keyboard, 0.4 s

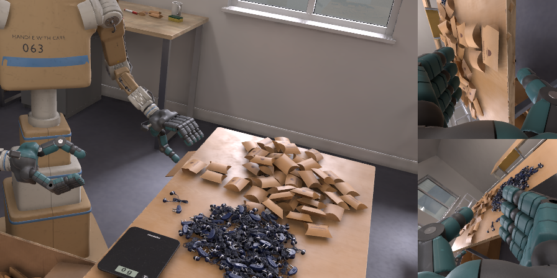R -302 739 1267, 100 0 2, 1 76 -65, 50, tips 0 -40 180, 43 36 184, 14 36 184, -14 36 184, -43 36 184. L 6 883 1759, 74 54 -40, -47 84 26, 110, tips 0 69 180, 43 -66 184, 14 -66 184, -14 -66 184, -43 -66 184. Camera 948, 5 43 90, 99 -12 0

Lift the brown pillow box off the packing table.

R> f25 s1 x1 L> f26 s1
